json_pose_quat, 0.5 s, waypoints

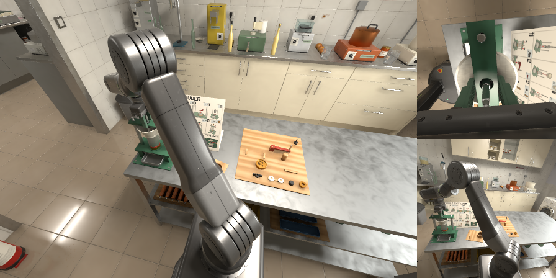R 457 450 244, 0 0 -100, 100 1 0, 37. Base. Head 13 45. Camera -90 21 762, 69 16 -71, 23 -97 0
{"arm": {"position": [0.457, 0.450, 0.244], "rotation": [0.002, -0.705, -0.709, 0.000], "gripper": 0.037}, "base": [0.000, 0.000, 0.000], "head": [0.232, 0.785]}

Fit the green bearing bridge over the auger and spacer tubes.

{"arm": {"gripper": 0.048}}
